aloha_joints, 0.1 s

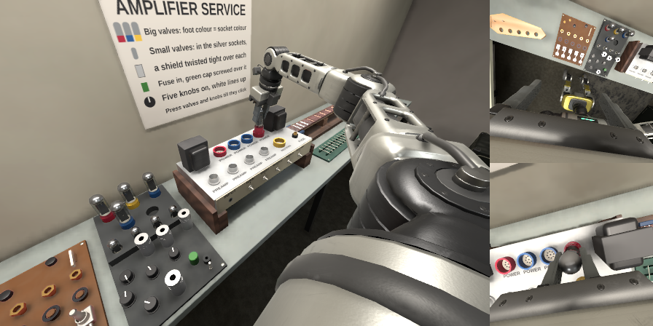R joints 89 69 -80 55 87 -82 -9, 501 -592 200, 27 -3 -96, -11 -99 0, 32. L joints 165 9 -144 56 162 -115 26, 373 155 578, 0 0 -100, 0 -100 0, 110. Torso joints 485. Base. Head -48 38. Camera 98 -64 497, 53 -59 -61, -74 -67 0
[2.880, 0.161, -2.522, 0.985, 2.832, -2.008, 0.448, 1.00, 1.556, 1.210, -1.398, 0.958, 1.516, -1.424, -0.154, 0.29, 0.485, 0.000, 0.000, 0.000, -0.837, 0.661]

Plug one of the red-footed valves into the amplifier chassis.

[2.882, 0.163, -2.522, 0.989, 2.832, -2.007, 0.448, 1.00, 1.559, 1.214, -1.394, 0.965, 1.516, -1.431, -0.153, 0.00, 0.486, 0.000, 0.000, 0.000, -0.836, 0.661]
